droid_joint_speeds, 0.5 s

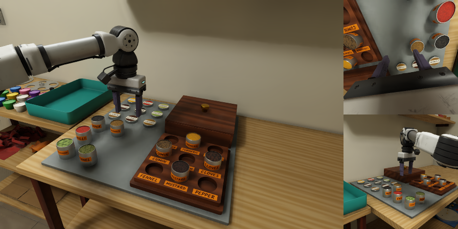R joints -55 100 82 90 80 98 146, 779 85 987, 0 -1 -100, 5 100 -1, 66. Torso joints 609. Base. Camera 242 -204 1302, 85 22 -48, 28 -96 5

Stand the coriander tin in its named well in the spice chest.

[-0.08, -0.12, 0.10, -0.14, 0.12, -0.09, 0.25, 0.40, 0.000, 0.000, 0.000, 0.000]
